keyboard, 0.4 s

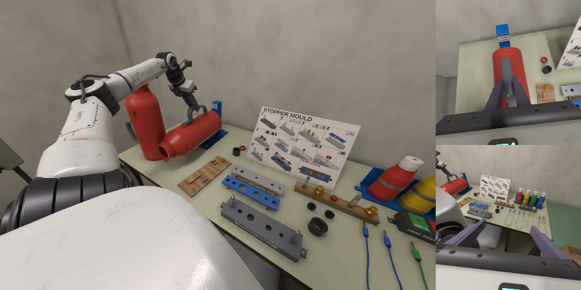R 271 88 -301, 31 53 79, 92 4 -38, 128. L -124 281 742, 27 87 42, 83 1 -55, 27. Base. Head 54 35. Camera 546, 0 57 82, 100 0 0

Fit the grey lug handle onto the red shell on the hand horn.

L> f9 x26
